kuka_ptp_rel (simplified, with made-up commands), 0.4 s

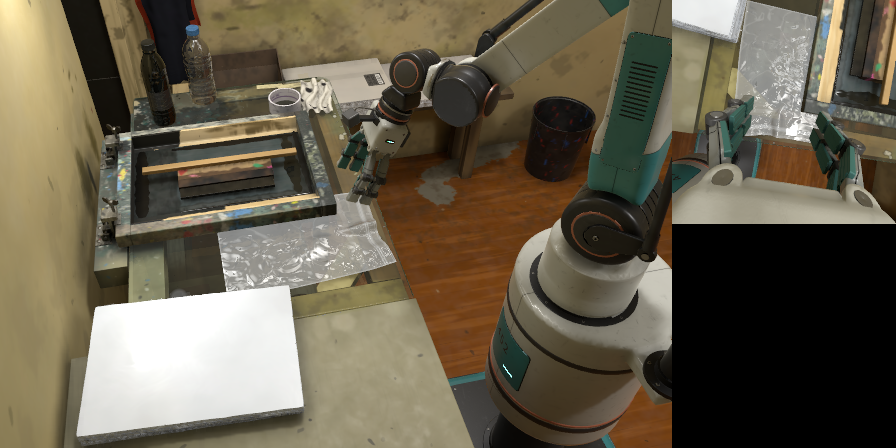R joints 51 6 142 19 75 129, 376 -299 143, 41 -1 -91, -4 -100 0, 90. Torso joints 16. Camera 616 610 960, -15 -69 -71, -98 22 0

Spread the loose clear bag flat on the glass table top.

END
